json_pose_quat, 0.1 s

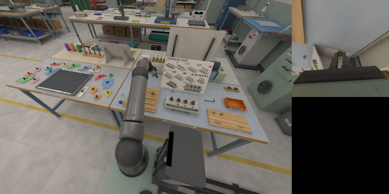R 51 -768 70, -47 -31 -83, 53 -85 2, 14. Base. Camera -48 76 736, 16 -62 -77, -97 -25 0
{"arm": {"position": [0.051, -0.768, 0.070], "rotation": [0.090, 0.919, 0.261, -0.282], "gripper": 0.014}, "base": [0.000, 0.000, 0.000]}

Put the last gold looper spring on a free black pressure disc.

{"arm": {"position": [0.051, -0.729, 0.091], "rotation": [0.067, 0.937, 0.208, -0.271], "gripper": 0.008}}
